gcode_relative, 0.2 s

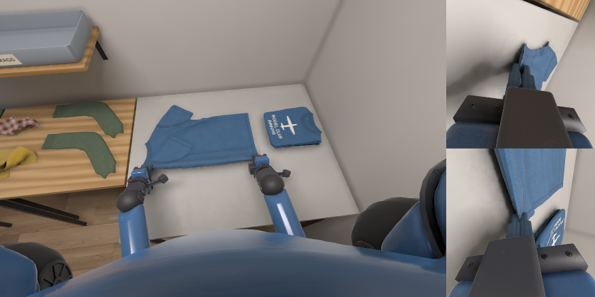R 454 -184 806, 76 0 -64, 64 1 76, 4. L 453 257 808, 77 0 -64, 64 1 77, 7. Base. Camera 95 -7 1563, 48 -5 -87, -11 -99 0

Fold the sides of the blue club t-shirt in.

T1 G91 G1 X0.0 Y0.3 Z-0.5 A0.1 B0.2 C0.1 S22.2
T2 G91 G1 X0.1 Y-0.3 Z0.5 A0.0 B0.0 C0.0 S21.8
